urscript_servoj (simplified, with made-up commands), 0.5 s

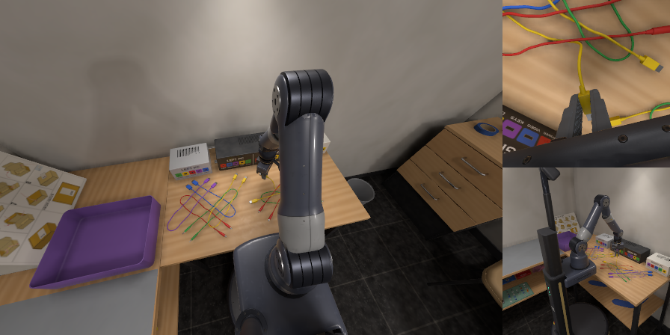R joints 3 43 100 0 37 -55, 464 -23 84, 0 0 -100, -78 62 1, 14. Torso joints 552. Base. Head -12 53. Camera 14 138 770, 59 -12 -80, -20 -98 0
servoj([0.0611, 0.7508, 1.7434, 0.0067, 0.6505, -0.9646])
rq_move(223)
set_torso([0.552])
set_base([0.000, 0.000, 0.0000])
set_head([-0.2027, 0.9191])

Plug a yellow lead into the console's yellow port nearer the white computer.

servoj([0.2352, 0.8777, 1.4742, 0.0042, 0.7885, -0.3552])
rq_move(255)
set_base([0.000, 0.000, -0.0004])
